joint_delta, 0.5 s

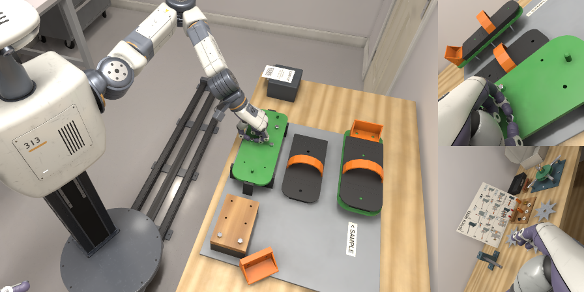R joints 25 69 7 142 -123 72 -43, 484 -256 328, 64 74 -20, 69 -67 -29, 96, tips 15 -12 123, 21 106 124, 4 106 125, -13 107 122, -28 104 102. L joints 51 107 -66 131 -125 53 -114, 394 463 66, 0 0 -100, -92 -39 0, 4, tips 18 -32 107, 18 -58 108, 6 -44 65, -10 -42 57, -22 -41 52. Torso joints 643. Base. Camera 788 -139 880, -43 48 -76, 75 66 -1

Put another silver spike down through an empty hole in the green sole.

R503500495499499500500500 L516451590511552615500507t500505500i499492500m500501508r500503505l500502504 B500500500
